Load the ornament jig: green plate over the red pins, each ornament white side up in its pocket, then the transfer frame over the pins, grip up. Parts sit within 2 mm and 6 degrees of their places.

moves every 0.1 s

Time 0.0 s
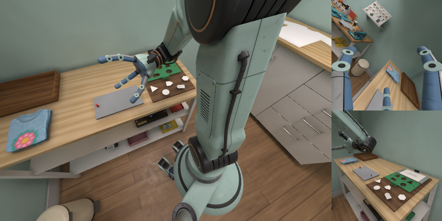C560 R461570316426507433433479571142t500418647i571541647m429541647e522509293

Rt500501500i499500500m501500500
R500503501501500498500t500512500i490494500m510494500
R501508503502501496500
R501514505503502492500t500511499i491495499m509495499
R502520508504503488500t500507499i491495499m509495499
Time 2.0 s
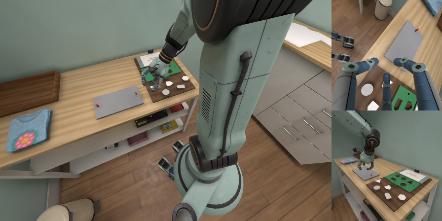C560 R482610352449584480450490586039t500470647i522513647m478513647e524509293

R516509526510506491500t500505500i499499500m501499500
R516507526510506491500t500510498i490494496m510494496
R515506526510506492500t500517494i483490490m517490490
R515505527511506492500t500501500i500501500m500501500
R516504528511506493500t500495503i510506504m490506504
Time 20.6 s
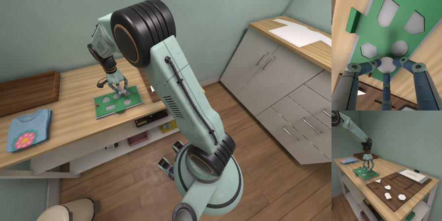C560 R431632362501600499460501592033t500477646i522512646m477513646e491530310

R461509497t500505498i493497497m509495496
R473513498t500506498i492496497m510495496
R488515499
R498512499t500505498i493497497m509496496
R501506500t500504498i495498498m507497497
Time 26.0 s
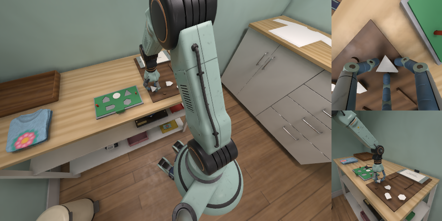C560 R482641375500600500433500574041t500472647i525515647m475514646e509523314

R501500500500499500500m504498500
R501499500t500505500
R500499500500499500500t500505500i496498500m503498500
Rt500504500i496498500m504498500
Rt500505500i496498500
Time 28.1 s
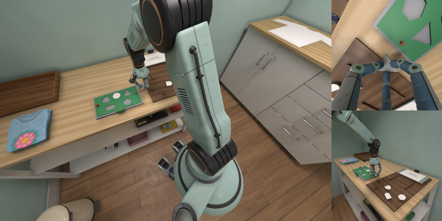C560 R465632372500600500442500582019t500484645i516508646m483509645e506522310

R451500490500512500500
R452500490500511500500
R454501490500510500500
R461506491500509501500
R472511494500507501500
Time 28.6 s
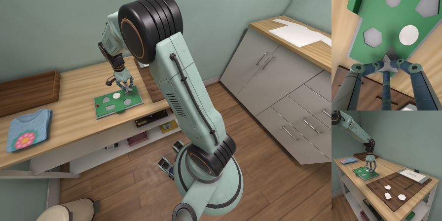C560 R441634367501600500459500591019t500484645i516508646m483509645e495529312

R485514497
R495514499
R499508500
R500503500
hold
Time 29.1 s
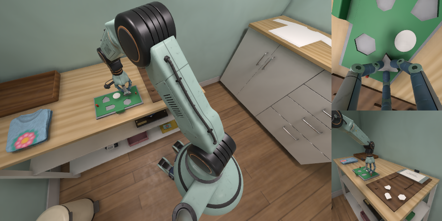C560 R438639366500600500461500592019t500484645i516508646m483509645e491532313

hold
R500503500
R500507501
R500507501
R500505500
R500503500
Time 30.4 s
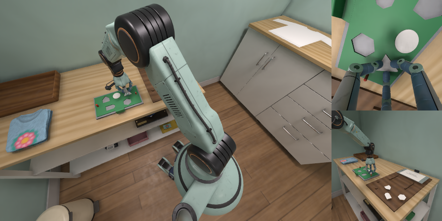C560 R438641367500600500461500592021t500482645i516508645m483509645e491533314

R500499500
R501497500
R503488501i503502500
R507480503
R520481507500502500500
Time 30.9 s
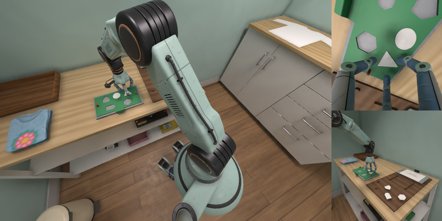C560 R440636367500600500461500592053t500466647i530517647m471517647e493531313

R534486512500503500500
R544493515500504500500
R548497516500506499500
R549499517500506499500
R550500517500505499500
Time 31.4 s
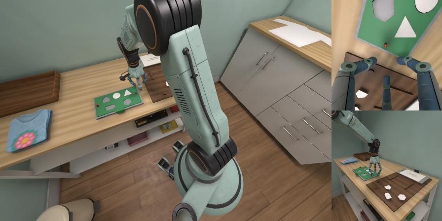C560 R463632375500600500469500595053t500466647i530517647m470517647e504524313

R551500518500505500500
R551500518500505500500
R550500517500504499500
R550500517500504499500
R550500518500505499500
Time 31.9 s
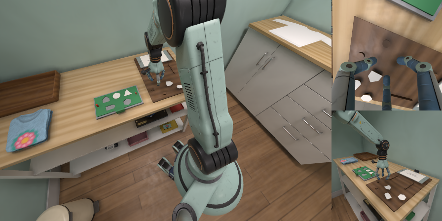C560 R491632384500600500477500597053t500466647i530517647m470517647e514522315

R550500517500505499500
R551500517500505500500
R551500518500505500500
R551500518500505499500
R550501517500505499500
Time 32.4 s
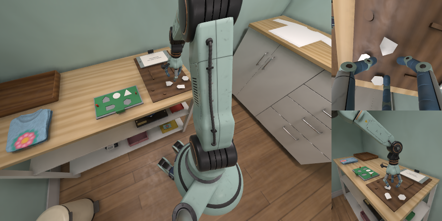C560 R519632394499600499487501599053t500466647i530517647m470517647e523523321

R546502516500505499500
R542504515500505499500
R530508510
R517510505
R507507503
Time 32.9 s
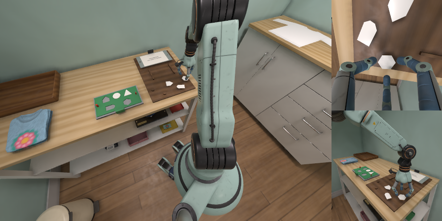C560 R538635400500600499493501600053t500466647i530517647m470517647e531527327

hold
hold
hold
R499506500500502500500
R499512500
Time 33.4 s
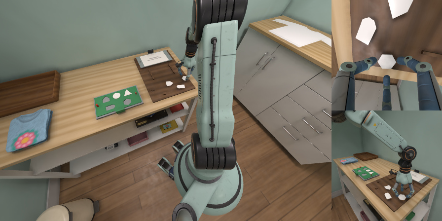C560 R538637400500600499494501600053t500466647i530517647m470517647e531528328

R499513500500501500500
R499509500
R500505500
hold
hold
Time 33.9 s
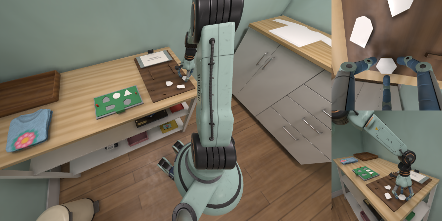C560 R538641400500600499495501600053t500466647i530517647m470517647e531529330

hold
R500500500500501500500t500505500i496497500m505497500
hold
Rt500505500i496497500m505497500
Rt500505500i495498500m505497500
Rt500505500i495498500m505497500
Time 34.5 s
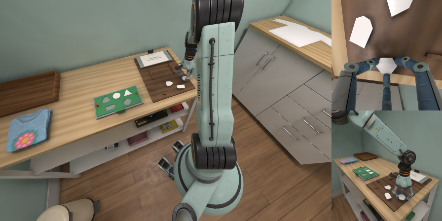C560 R538641400500600499496501600042t500471647i526514647m475514647e531529330

Rt500501500i495498500m501499500
Rt500502499i498499499m503498498
Rt500505498i494497498m508495497
Rt500507498i493496497m509495497
hold
Rt500505499i494496498m507496498
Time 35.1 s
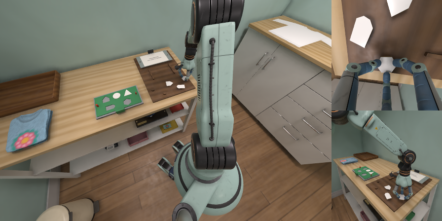C560 R538641401500600499496501600030t500477646i521512646m480511646e531529330

Rt500504499i493496498m507496497
Rt500505498i492496497m508496496
R500500499i491495496m510495496
R499492499t500506498
R497483498t500504498i493496497m508496497
R486480492t500503499i494497498m506497498
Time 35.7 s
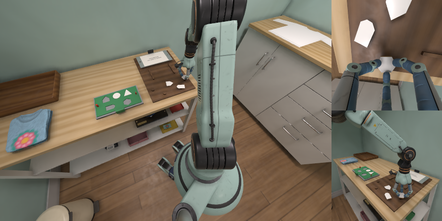C560 R537636400500600499496501600030t500477646i521511646m480511646e530527328

R474483486500501500500
R463490481500502500500
R457496477500503500500
R454499476
R453500475500502501500
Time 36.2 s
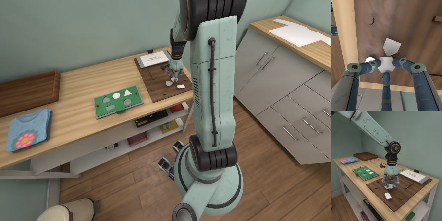C560 R515632388500600500500500600030t500477646i521511646m480511646e523521318

R453500475500503501500t500504498i494497497m507497497
R453500475t500505498i493496497m508496496
R452500475499502500500t500506498i491496496m509495496
R453500475499503500500i491495496m510495496
R453500475
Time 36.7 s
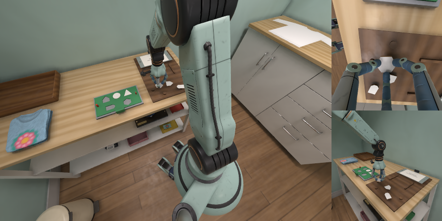C560 R489632375501600500505500600030t500477646i521511646m480511646e515518310

R453500475500502501500
R454500475500502501500t500505498i492496497m509496496
R454500475500502501500t500506497i491496496m510495495
R453499475500503501500
R453500475
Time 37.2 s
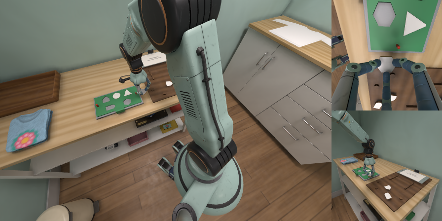C560 R463632361500600500509500600030t500477646i521511646m480511646e507519305

R453500475499502500500
R454501476499502500500
R460505478500502501500t500505498i492496496m509496496
R467510482500502501500i493497497m507497497
R480514490i492496496m509496496
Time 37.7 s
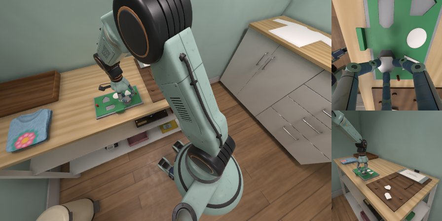C560 R442635350501600500512500599030t500477645i521511646m480511646e497523303

R493516496i493497497m507496496
R499509500t500504499i494497498m506497497
hold
R501500500
hold
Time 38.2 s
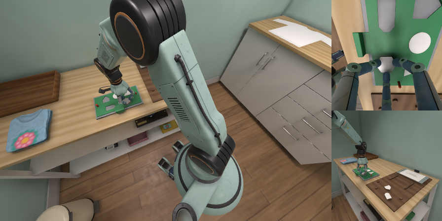C560 R441639349500600500512500599030t500477646i521511646m480511646e495525304

hold
R501503501
R502506502500499500500
R501506502
R500505501
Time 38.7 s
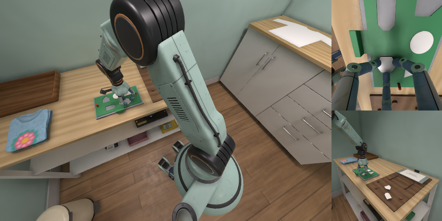C560 R441640350500600500512500599030t500477646i521511646m480511646e494525305

hold
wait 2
Rt500502499i496498498m505498498
Rt500497500i501501500m499501500
R500499500t500492501i506504501m493505501
R501497500t500490501i508506501m491506501
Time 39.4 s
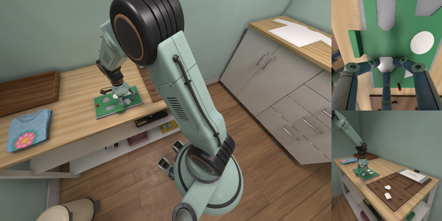C560 R441641350500600500512500599038t500472646i523513646m477513646e494525305

R503488501
R507480502500499500500
R518481506500497500500i502501500
R530486511500494500500
R539493515500491500500
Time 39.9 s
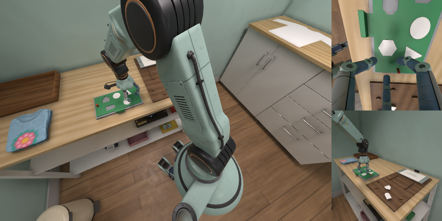C560 R451633353500600500505500600051t500467647i529517647m471516647e501521303

R545497517500488500500
R549499518500488499500
R550500518500488499500
R551500518500488499500
R552500518500489499500
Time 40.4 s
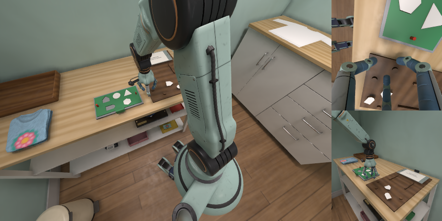C560 R479632363500600500482500598051t500467647i529517647m471516647e511516303

R551500518500489499500
R551500519500488499500
R551500519500488499500
R551500519500489499500
R550501518500489499500
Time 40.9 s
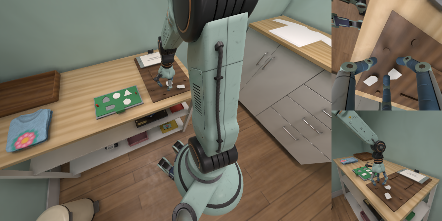C560 R507632373500600499461500592051t500467647i529517647m471516647e519515306

R548501518500488499500
R542502515500489499500
R535504513501491499500
R524507509501495499500
R515509506500498499500
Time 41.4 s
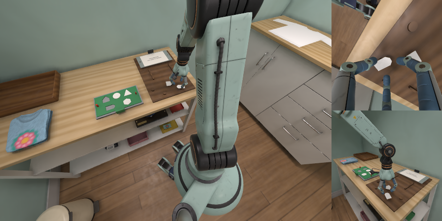C560 R526635379500600500447500585051t500467647i529517647m471516647e525517311

R507507503
hold
hold
hold
R500506500
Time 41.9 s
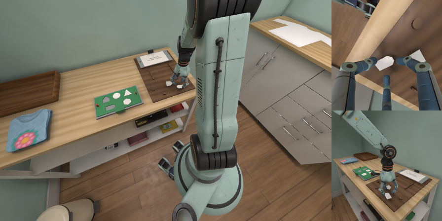C560 R527636380501600500447501585051t500467647i529517647m471516647e525518313

R500513500
R500513500
R500509500
R500505500
hold
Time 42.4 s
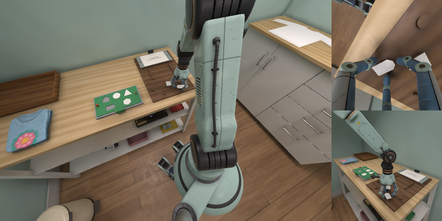C560 R527641380501600500447501585051t500467647i529517647m471516647e525520316

hold
hold
R500500500500499501500t500505500i495497500m505497500
hold
Rt500505500
Rt500505500i495497500m505497500
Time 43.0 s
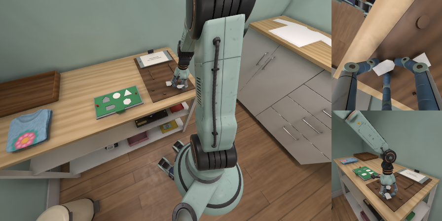C560 R527641380500600500447500585040t500472647i524514647m476514647e525520316

Rt500505500i495497500m505497500
Rt500505500i495497500m505497500
Rt500505500i495497500m502499500
Rt500503499i496497498m504498498
Rt500505497i493496496m508495496
Ri493496496
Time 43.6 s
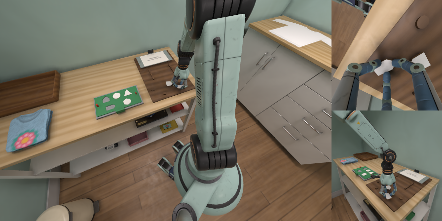C560 R527641380500600500447500585029t500477646i519511646m481512646e525519316

Rt500506498i493496497m508495497
Rt500505499i493496498m508495497
Rt500506499m509495497
R500500499t500507498i491495497m510494496
R499492499i491495496m510493495
R497483499t500507497
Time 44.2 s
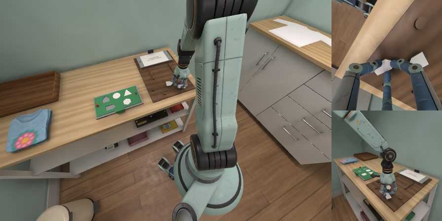C560 R526638380500600500447500585023t500479646i515508645m483512646e525519315

R488481496500504500500
R480484492500509500500
R475490490500517500500
R473495490500526500500
R466499488500531500500
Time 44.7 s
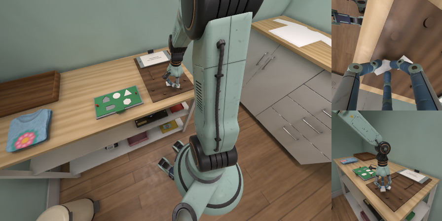C560 R516632376500600500470500595023t500479646i514508645m483512646e522515308

R461500485500531500500
R458500484500531500500
R457500484500532501500
R458500484500532501500
R458500484500532501500
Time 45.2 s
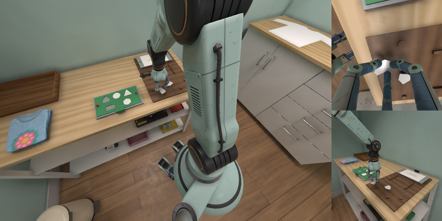C560 R493632367501600500529500596023t500479646i514508645m483512646e516515304

R458499484500531501500
R458500484500531501500
R458500484500532501500
R458500484499532501500
R458500484499532500500
